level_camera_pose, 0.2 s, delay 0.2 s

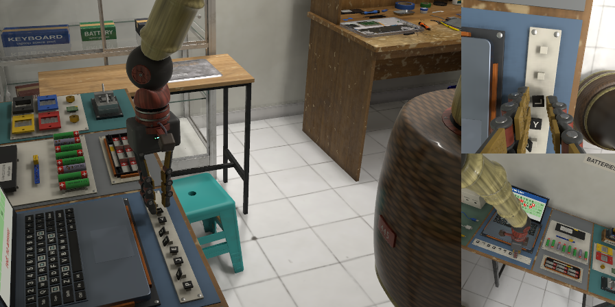R -142 590 905, 0 100 0, 89 0 46, 20. Base. Camera 628, 0 47 88, 100 -1 0
R464647476500600500589500546020 B500500500

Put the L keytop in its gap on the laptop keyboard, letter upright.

R465649476
